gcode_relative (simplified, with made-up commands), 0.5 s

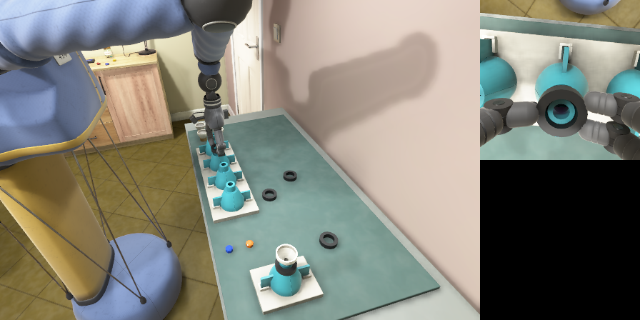R 572 -71 106, 0 -2 -100, -13 99 -2, 39, tips 0 -31 158, 15 31 160, -15 29 160. Base. Camera 551 -953 668, 9 81 -58, 99 -16 -6

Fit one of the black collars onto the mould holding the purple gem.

G91 G1 X0.3 Y0.5 Z-10.9 A0.0 B0.0 C0.0 S24.2
M100 (thumb) 0.0 0.7 0.8
M100 (index) 0.0 0.0 0.1
M100 (middle) 0.0 -1.0 -0.1
